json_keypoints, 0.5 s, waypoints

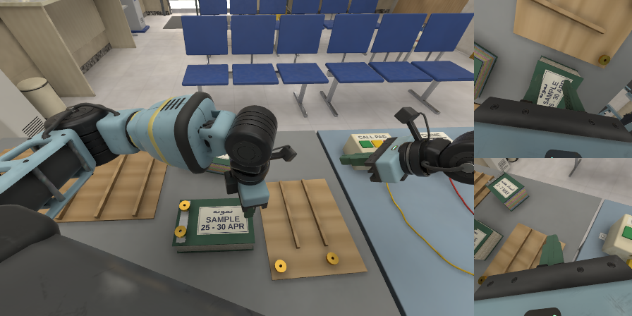R 581 -138 142, 39 63 -67, 85 -52 2, 0. L 409 72 102, 0 1 -100, -87 -49 -1, 40. Base. Head 18 48. Camera 190 24 507, 64 20 -74, 31 -95 0
{"right": {"points": [533.3, -212.9, 223.0, 572.0, -132.6, 142.0, 589.1, -143.0, 142.4]}, "left": {"points": [407.9, 71.1, 221.8, 382.4, 57.5, 101.5, 434.6, 87.0, 102.0]}, "base": [0.0, 0.0, 0.000], "head": [0.311, 0.838]}

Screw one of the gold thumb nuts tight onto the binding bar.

{"right": {"points": [533.1, -212.9, 222.8, 571.8, -132.6, 141.8, 589.0, -143.0, 142.2]}, "left": {"points": [344.5, -20.0, 197.6, 322.0, -38.0, 77.3, 368.5, -0.1, 77.9]}, "base": [-0.1, 0.1, 0.000]}
